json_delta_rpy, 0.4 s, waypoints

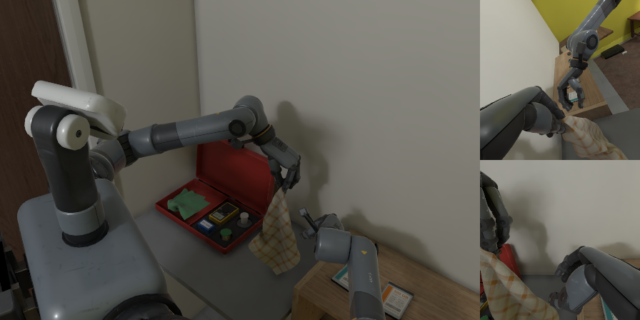R 608 122 1015, -10 70 -71, 99 15 0, 30, tips 17 24 124, 26 70 125, 6 70 125, -15 70 121. L 569 211 1119, 1 0 -100, -62 79 0, 0, tips 13 -43 124, 24 -55 126, 6 -54 126, -13 -48 121. Base. Camera 5 -553 1855, 41 71 -57, 87 -50 0

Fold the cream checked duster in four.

{"right": {"thumb": {"thumb_x": 0.1, "thumb_y": -0.2, "thumb_z": 0.0}, "index": {"index_x": -0.4, "index_y": -0.2, "index_z": 0.0}, "middle": {"middle_x": 0.0, "middle_y": 0.1, "middle_z": 0.0}, "ring": {"ring_x": 0.4, "ring_y": 0.1, "ring_z": 0.0}}, "left": {"position": {"x": 0.0, "y": 0.0, "z": 0.1}, "thumb": {"thumb_x": 6.3, "thumb_y": -24.4, "thumb_z": -9.0}, "index": {"index_x": -1.1, "index_y": 15.8, "index_z": -6.1}, "middle": {"middle_x": 0.0, "middle_y": 8.6, "middle_z": -4.2}, "ring": {"ring_x": -0.4, "ring_y": 0.1, "ring_z": 0.0}}, "base": {"forward": 0.1, "left": -0.2, "turn_left": 0.0}}
